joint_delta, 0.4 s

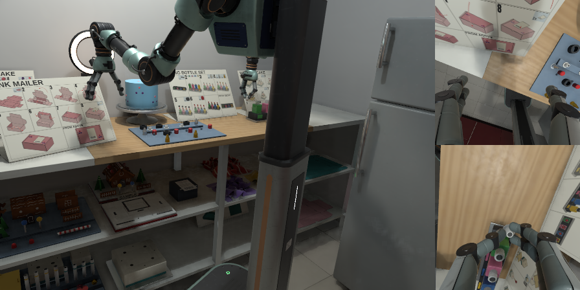R joints -4 66 81 67 -79 -7, 407 -605 154, 5 0 -100, 100 -2 5, 4, tips 0 -11 145, 12 11 147, -12 11 146. L joints 38 -6 78 -5 -115 91, 589 195 220, 0 0 -100, 0 -100 0, 126, tips 0 75 145, 12 -74 147, -12 -74 147. Torso joints 891. Base. Camera -512 970 466, 54 -77 -32, -81 -59 6

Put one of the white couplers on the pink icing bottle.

R527554306582522309496t500508497i500494497m500494498 L500500499500500500500 B500500500
